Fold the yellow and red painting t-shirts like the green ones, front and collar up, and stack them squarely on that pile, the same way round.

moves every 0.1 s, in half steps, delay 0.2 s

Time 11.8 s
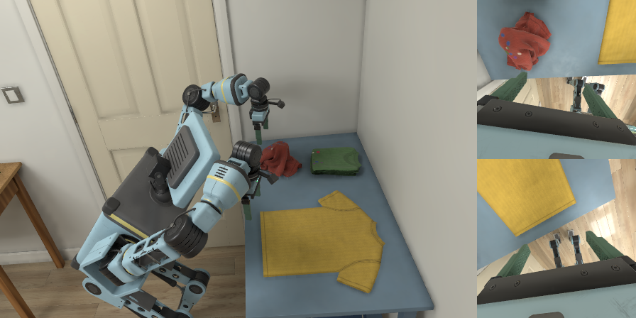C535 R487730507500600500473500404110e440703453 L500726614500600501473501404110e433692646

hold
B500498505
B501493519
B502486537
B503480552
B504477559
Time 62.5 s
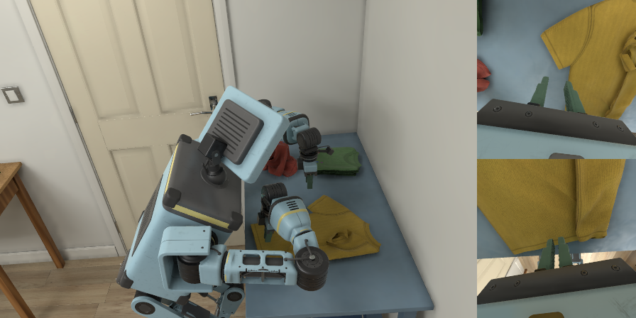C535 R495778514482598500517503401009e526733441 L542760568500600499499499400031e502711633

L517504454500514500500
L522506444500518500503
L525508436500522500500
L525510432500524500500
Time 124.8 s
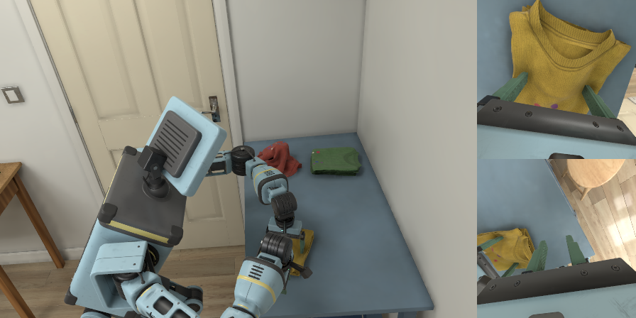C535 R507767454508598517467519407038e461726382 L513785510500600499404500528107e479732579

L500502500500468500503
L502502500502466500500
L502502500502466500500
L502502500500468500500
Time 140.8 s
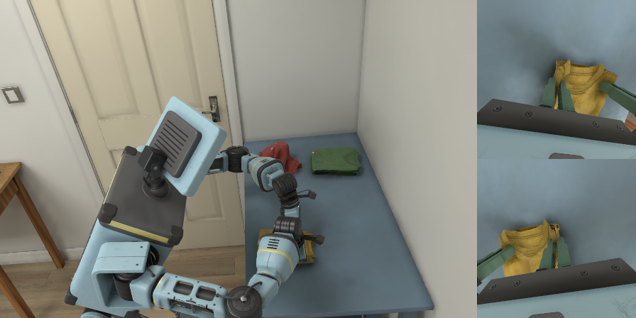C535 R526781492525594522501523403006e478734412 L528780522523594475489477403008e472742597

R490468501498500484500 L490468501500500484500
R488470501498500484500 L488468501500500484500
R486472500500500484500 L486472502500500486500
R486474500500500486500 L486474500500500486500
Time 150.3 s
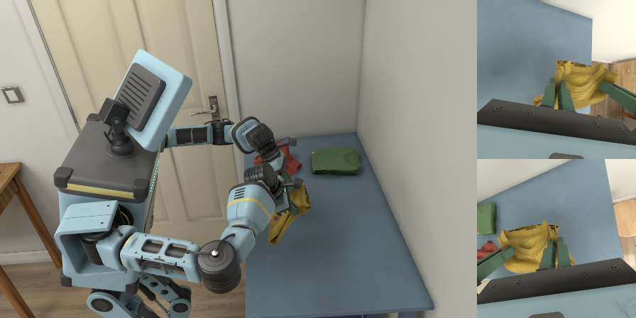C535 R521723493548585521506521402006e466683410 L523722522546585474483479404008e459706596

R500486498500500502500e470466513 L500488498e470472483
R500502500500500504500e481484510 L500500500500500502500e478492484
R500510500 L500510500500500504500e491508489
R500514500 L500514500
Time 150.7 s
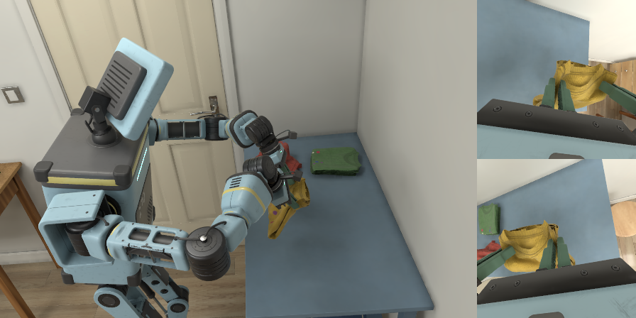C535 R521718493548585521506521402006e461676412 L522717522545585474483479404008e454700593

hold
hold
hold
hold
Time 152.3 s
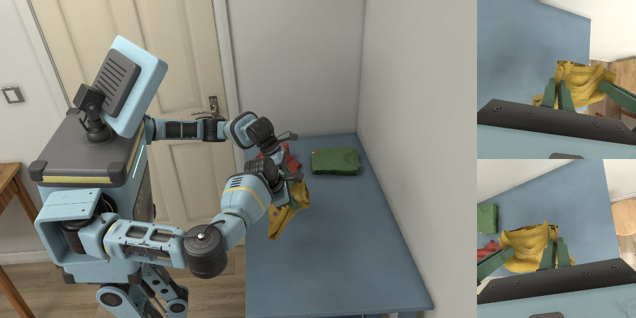C535 R521719493547586521506521402006e461676413 L522719522544586473484479404008e453701592

R502498522500502496500 L503498525500504496500
R502498538499504494500 L506498537499504494500
R501498548499504492500 L509498545499504492500
R502496555499506492500 L510498553499506492500
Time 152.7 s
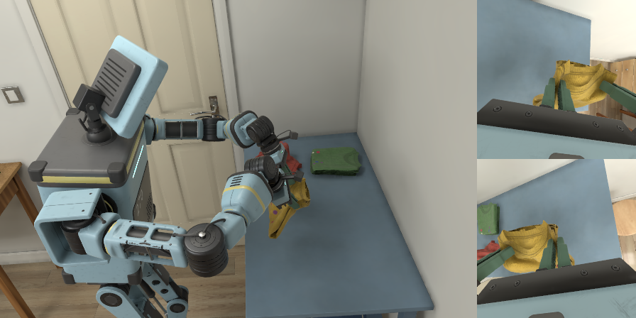C535 R521719495548585521505521402006e461676415 L523719524544586473482479404008e452702594

R504496555499506490500 L510498557499506492500
R502496555499506490500 L510498555499506490500
R503498549501506492500 L509496549499506490500
R502498538501504494500 L508498539499504494500
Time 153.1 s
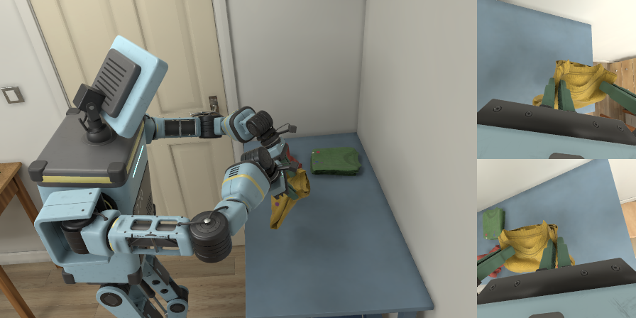C535 R522719506554582518502520402006e464676425 L525719536548583471477479405008e448703602

R501500526501502494500 L505498529500502496500
R500498514 L502498514500502498500
hold
hold
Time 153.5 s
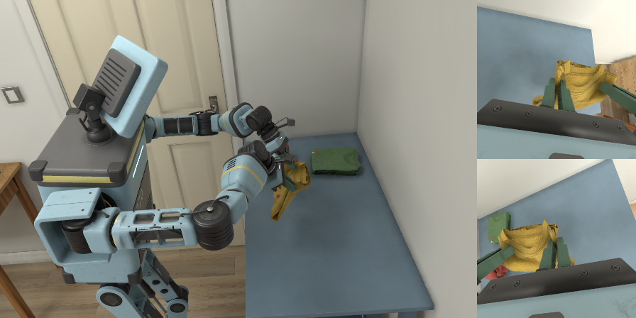C535 R522719515558580516500520402006e465676433 L527718545552580468473480406008e444703608

R500500500
hold
Le501512492
L500500498e500532478
L500500498e500546466
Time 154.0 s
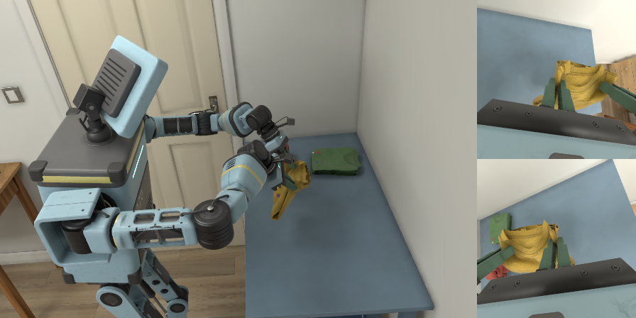C535 R522719516559579517500520402006e465676434 L527718545552580468472480406008e443703609

Le498550460
Le499548456
Le499546452
Le500542448
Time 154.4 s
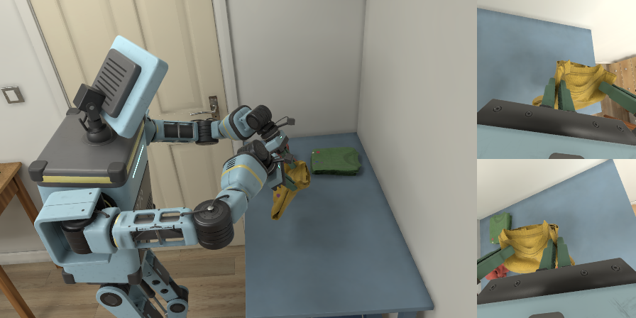C535 R522719516559579517500520402006e465676434 L527718545552579468472480406008e443712602

L502500500e498538445
Le498534443
Le498530439
L500500500e499528438
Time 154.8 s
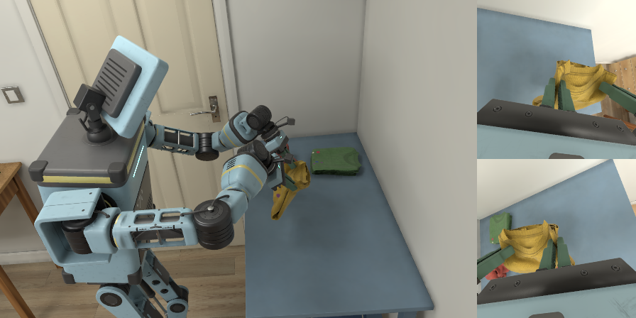C535 R522719516559579517500520402006e465676434 L527718545551580468472480406008e443721591

Le498520447
L500500500e499510474
hold
hold
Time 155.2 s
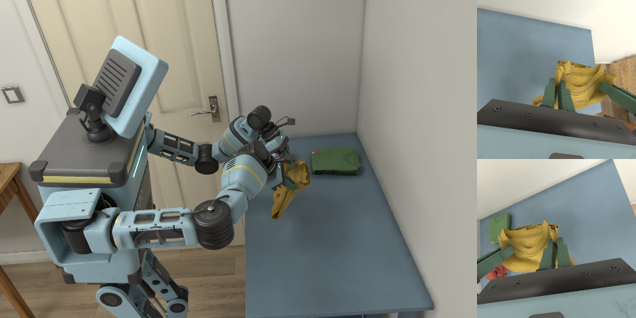C535 R522719516559579517500520402006e465676434 L527718545551580468472480406008e443727579

hold
hold
L500500500500500498500
hold
hold
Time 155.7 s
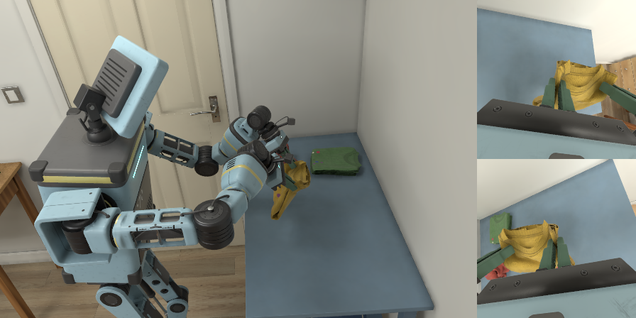C535 R522719516559579517500520402006e465676434 L527718545551580468472480406008e443727577

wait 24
B501501500
B503504501
B505508501
B507512501
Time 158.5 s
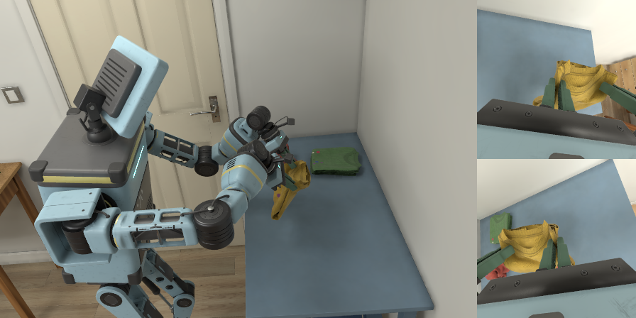C535 R522719516559579517500520402006e465676434 L527718545552579468472481406008e443728577

B508515502
B510518503
B513521503
B515524503
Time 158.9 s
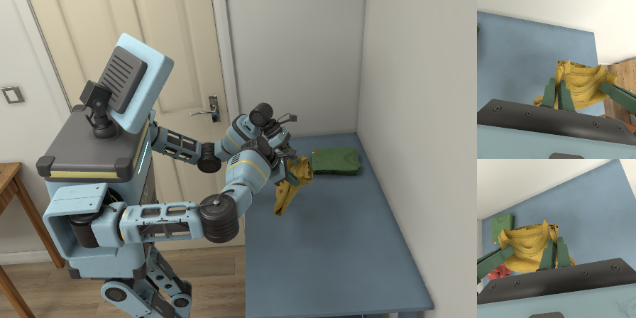C535 R526719523559579517501520402006e468676439 L530718552552579468473480406008e445728583

B516527503
B517529504
B518532504
B519534504
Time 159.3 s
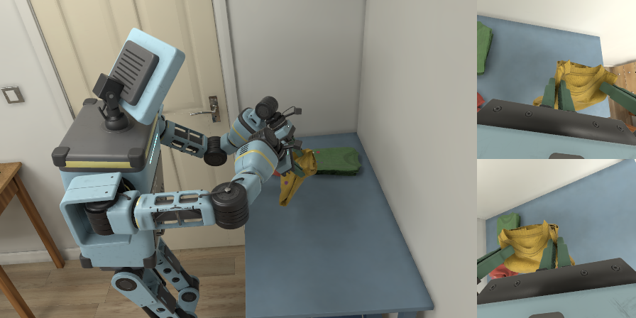C535 R532719535558579518502520402006e475676451 L536718565552579469474480406008e451728594

B521535504
B522536505
B522537505
B522538505
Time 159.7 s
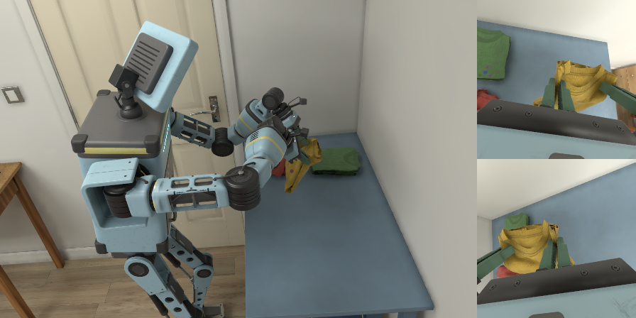C535 R540719553558579518503520402006e483676467 L543718582553579470475480405008e458728610

B522538505
B522538505
B522537505
B522537505
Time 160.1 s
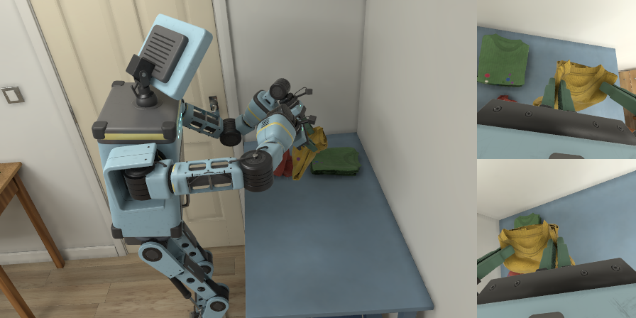C535 R550719575558579519505520402006e496676490 L553718604553579470476480405008e467728633

B521535504
B520534504
B519532504
B517530504
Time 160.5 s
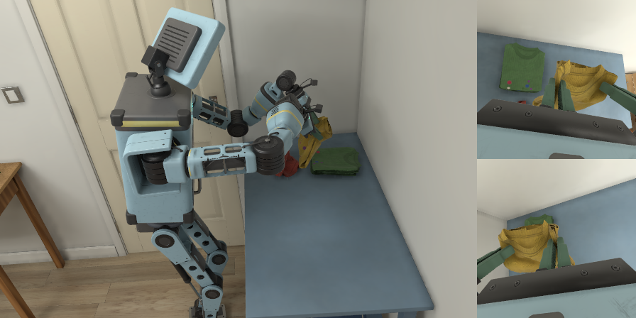C535 R557719591558579520506520402006e503676504 L560719621554579471478480405008e473728646

B516528504
B515525503
B513522503
B511519503
